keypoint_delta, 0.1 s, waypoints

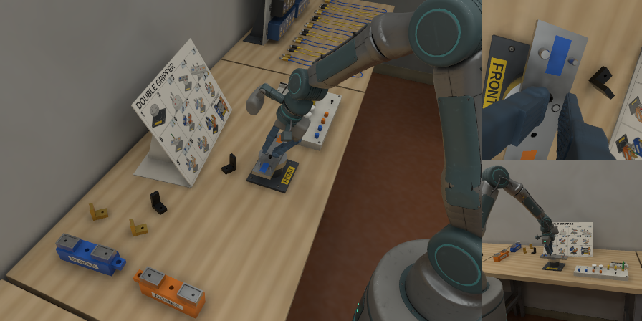R 99 720 847, -31 94 13, -87 -34 36, 14. Base. Camera 1695, 2 67 74, 100 -3 0

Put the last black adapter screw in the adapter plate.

R500458500500500500500501500
